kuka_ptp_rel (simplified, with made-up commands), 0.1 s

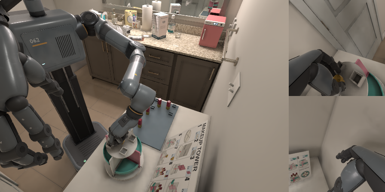R joints 103 49 -58 47 -107 94 -128, 702 -169 578, -3 23 -97, 86 -49 -14, 96, tips 17 -13 122, 29 106 123, 6 107 125, -18 107 121. L joints 61 35 -52 80 95 -71 -49, 602 6 211, 0 -1 -100, 9 100 -1, 23, tips 21 -27 123, 25 -67 124, 6 -67 124, -14 -43 56. Torso joints 769. Camera 910 -172 769, -52 52 -68, 69 72 3

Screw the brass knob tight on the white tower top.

L: PTP_REL {A1 0.33, A2 0.33, A3 0.38, A4 0.45, A5 0.22, A6 -0.50, A7 0.46}
L: GRIP(38.4)
L: SET_thumb({thumb_x -1.4, thumb_y 2.3, thumb_z 0.1})
L: SET_index({index_x 0.0, index_y -1.0, index_z 0.0})
L: SET_ring({ring_x 0.0, ring_y 0.1, ring_z 1.7})
